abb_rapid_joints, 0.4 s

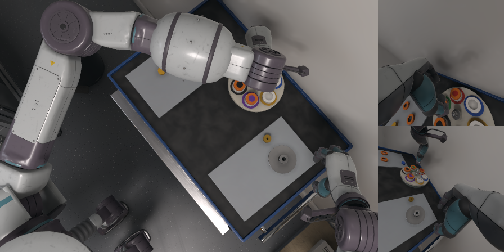R joints 144 57 -92 102 97 -65 12, 770 -226 155, 1 1 -100, 82 57 1, 46, tips 21 25 153, 34 92 155, 9 91 155. L joints 145 29 -102 87 73 -98 109, 870 132 111, 5 -5 -100, -59 -81 1, 25, tips 24 -27 133, 25 -90 135, 9 -54 92. Torso joints 332. Base. Camera 486 -25 1042, 10 13 -99, 77 -63 0
T_ROB_R: MoveAbsJ [143.7,57.2,-92.0,101.8,96.6,-65.3,11.6], vmax, fine, tool0;
T_ROB_R: g_MoveTo 46.5;
T_ROB_R: Set_thumb [21.0,24.5,152.7];
T_ROB_R: Set_index [33.9,91.6,155.1];
T_ROB_R: Set_middle [9.3,91.2,154.7];
T_ROB_L: MoveAbsJ [144.8,28.7,-102.4,87.1,72.7,-98.0,109.0], vmax, fine, tool0;
T_ROB_L: g_MoveTo 25.1;
T_ROB_L: Set_thumb [24.1,-26.8,133.1];
T_ROB_L: Set_index [24.7,-90.1,135.1];
T_ROB_L: Set_middle [8.7,-54.4,92.2];
Set_torso [332.4];
Set_base [0.0,0.0,0.0];

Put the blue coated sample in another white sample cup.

T_ROB_R: MoveAbsJ [143.7,57.3,-92.1,101.9,96.6,-65.3,11.6], vmax, fine, tool0;
T_ROB_R: g_MoveTo 46.9;
T_ROB_R: Set_thumb [21.2,24.3,152.7];
T_ROB_R: Set_index [33.9,91.8,155.0];
T_ROB_L: MoveAbsJ [145.0,40.3,-104.8,99.5,68.7,-91.2,99.0], vmax, fine, tool0;
T_ROB_L: g_MoveTo 24.7;
T_ROB_L: Set_thumb [24.5,-26.0,133.0];
T_ROB_L: Set_index [24.5,-90.0,135.0];
T_ROB_L: Set_middle [8.7,-54.5,92.4];
Set_base [0.1,0.2,0.0];
